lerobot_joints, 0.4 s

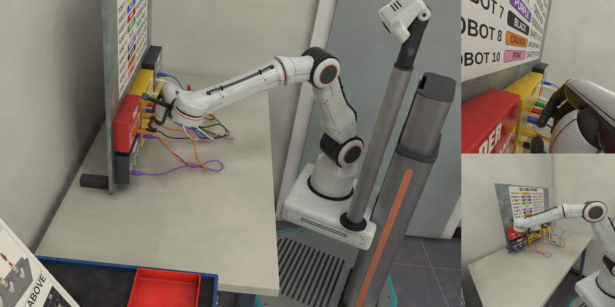R joints -52 24 82 -97 107 104, 620 325 151, 56 -11 -82, 32 -88 34, 7, tips 23 47 154, 25 88 157, 9 63 93, -14 60 81, -32 58 73. Torso joints 310. Base. Camera -102 1473 918, 30 -78 -55, -90 -42 11
{"j1.pos": -52.2, "j2.pos": 23.7, "j3.pos": 82.5, "j4.pos": -96.6, "j5.pos": 107.2, "j6.pos": 104.0, "grip.pos": 5, "thumb_x.pos": 22.7, "thumb_y.pos": 47.3, "thumb_z.pos": 154.0, "index_x.pos": 25.0, "index_y.pos": 87.9, "index_z.pos": 156.5, "middle_x.pos": 9.2, "middle_y.pos": 63.0, "middle_z.pos": 92.7, "ring_x.pos": -14.4, "ring_y.pos": 60.1, "ring_z.pos": 81.1, "little_x.pos": -31.7, "little_y.pos": 58.4, "little_z.pos": 73.5, "t1.pos": 310.2, "forward.pos": 0.0, "left.pos": 0.0, "turn_left.pos": 0.0}

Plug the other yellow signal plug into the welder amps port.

{"j1.pos": -49.7, "j2.pos": 19.9, "j3.pos": 82.5, "j4.pos": -99.1, "j5.pos": 117.5, "j6.pos": 101.7, "grip.pos": 5, "thumb_x.pos": 23.7, "thumb_y.pos": 46.3, "thumb_z.pos": 154.0, "index_x.pos": 24.8, "index_y.pos": 87.7, "index_z.pos": 156.4, "middle_x.pos": 9.3, "middle_y.pos": 61.2, "middle_z.pos": 103.0, "ring_x.pos": -14.3, "ring_y.pos": 56.0, "ring_z.pos": 91.3, "little_x.pos": -30.0, "little_y.pos": 55.6, "little_z.pos": 83.8, "t1.pos": 310.2, "forward.pos": -0.2, "left.pos": -0.2, "turn_left.pos": 0.0}
